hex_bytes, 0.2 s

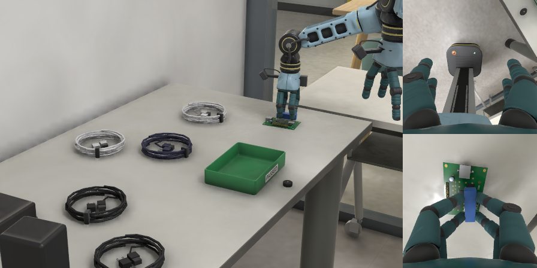R 266 711 1912, 0 100 0, 31 0 95, 12, tips 19 -14 130, 19 15 131, -19 14 131, -19 -14 131. L 389 460 1302, 0 100 0, -24 0 97, 112, tips 19 66 131, 19 -66 131, -19 -66 131, -19 66 131. Camera 743, 0 38 93, 100 -1 0

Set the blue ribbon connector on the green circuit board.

801802833800800800FF8800800800800800800800800800800800800800800800800800800000800800800800800800800800800800800800
